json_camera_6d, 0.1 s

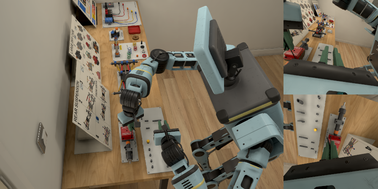R -49 158 1215, -1 68 73, -83 41 -39, 2. L 96 135 1189, -13 -50 85, 99 -9 10, 16. Base. Camera 1147, 0 -68 -73
{"right": {"position": [-0.049, 0.158, 1.215], "rotation": [0.562, 0.610, -0.559, -0.827, 0.407, -0.388], "gripper": 0.002}, "left": {"position": [0.096, 0.135, 1.189], "rotation": [-0.026, -0.859, -0.511, 0.992, -0.087, 0.097], "gripper": 0.016}, "base": [0.000, 0.000, 0.000]}

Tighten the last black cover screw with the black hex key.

{"right": {"position": [-0.050, 0.160, 1.218], "rotation": [0.108, 0.724, -0.681, -0.994, 0.075, -0.077], "gripper": 0.000}, "left": {"position": [0.096, 0.135, 1.189], "rotation": [-0.026, -0.859, -0.511, 0.992, -0.087, 0.096], "gripper": 0.016}, "base": [0.000, 0.000, 0.000]}
